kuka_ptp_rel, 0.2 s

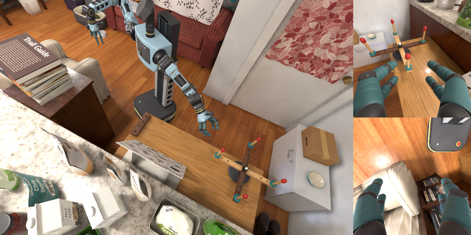R joints 34 119 -29 122 115 -85 -74, 322 -426 931, 0 0 -100, 0 100 0, 112, tips 19 -66 131, 19 66 131, -19 66 131, -19 -66 131. L joints -32 43 85 107 12 -90 125, 115 801 979, -7 83 -55, 100 9 1, 59, tips 19 38 131, 19 -37 131, -19 -38 131, -19 37 131. Torso joints 567. Base. Camera 640 978 1831, -40 -36 -84, -80 59 12

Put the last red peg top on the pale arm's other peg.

R: PTP_REL {A1 0.01, A2 0.01, A3 -0.07, A4 0.03, A5 -0.03, A6 0.07, A7 0.00}
L: PTP_REL {A1 -0.12, A2 -2.49, A3 -0.40, A4 4.86, A5 -0.26, A6 -2.24, A7 0.87}
L: GRIP(59.2)
